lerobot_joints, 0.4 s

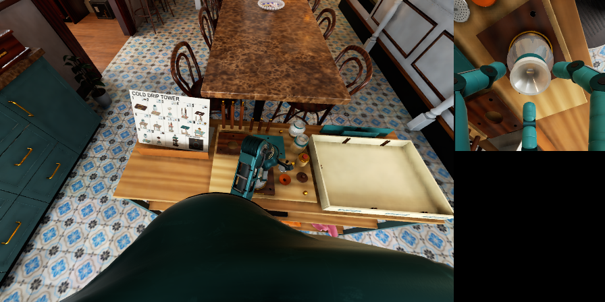R joints 28 9 122 -28 -99 -147, 372 -219 162, 0 -1 -100, -28 96 -1, 65, tips 0 -41 152, 35 20 152, -35 20 153. Torso joints 725. Base. Head -11 59. Camera 97 -13 824, 51 -10 -85, -19 -98 0
{"j1.pos": 28.5, "j2.pos": 9.2, "j3.pos": 121.5, "j4.pos": -28.2, "j5.pos": -98.6, "j6.pos": -147.0, "grip.pos": 44, "thumb_x.pos": 0.0, "thumb_y.pos": -40.8, "thumb_z.pos": 152.4, "index_x.pos": 35.2, "index_y.pos": 20.3, "index_z.pos": 152.4, "middle_x.pos": -35.3, "middle_y.pos": 20.4, "middle_z.pos": 152.6, "t1.pos": 724.7, "forward.pos": 0.0, "left.pos": 0.0, "turn_left.pos": 0.0, "pan.pos": -10.9, "tilt.pos": 58.6}

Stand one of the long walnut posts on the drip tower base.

{"j1.pos": 20.6, "j2.pos": 17.4, "j3.pos": 116.4, "j4.pos": -30.7, "j5.pos": -99.5, "j6.pos": -145.3, "grip.pos": 23, "thumb_x.pos": 0.0, "thumb_y.pos": -26.6, "thumb_z.pos": 150.4, "index_x.pos": 20.7, "index_y.pos": 12.1, "index_z.pos": 149.4, "middle_x.pos": -19.6, "middle_y.pos": 11.1, "middle_z.pos": 149.7, "t1.pos": 724.6, "forward.pos": 0.1, "left.pos": 0.0, "turn_left.pos": 0.0, "pan.pos": -10.9, "tilt.pos": 58.6}
